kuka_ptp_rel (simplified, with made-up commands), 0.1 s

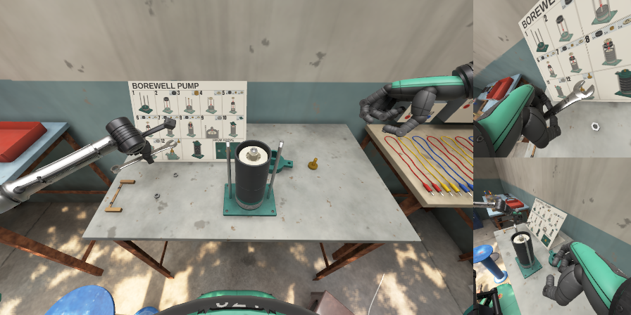R joints 23 65 2 104 110 -88 -1, 404 -289 313, -31 45 -84, 82 57 1, 10, tips 18 29 107, 18 65 108, 6 43 75, -10 40 66, -21 40 59. L joints 42 57 -53 110 24 -83 81, 513 295 106, 6 3 -100, -82 -57 -7, 5, tips 18 -32 107, 18 -60 108, 6 -45 63, -10 -43 56, -22 -42 51. Torso joints 340. Base. Head 0 45. Camera 99 0 556, 68 0 -74, 0 -100 0

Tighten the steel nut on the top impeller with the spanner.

R: PTP_REL {A1 0.08, A2 0.01, A3 -0.02, A4 -0.02, A5 0.02, A6 -0.03, A7 0.02}
R: GRIP(10.0)
L: PTP_REL {A1 0.06, A2 0.23, A3 -0.87, A4 -0.36, A5 -0.32, A6 -1.74, A7 3.65}
L: GRIP(0.0)
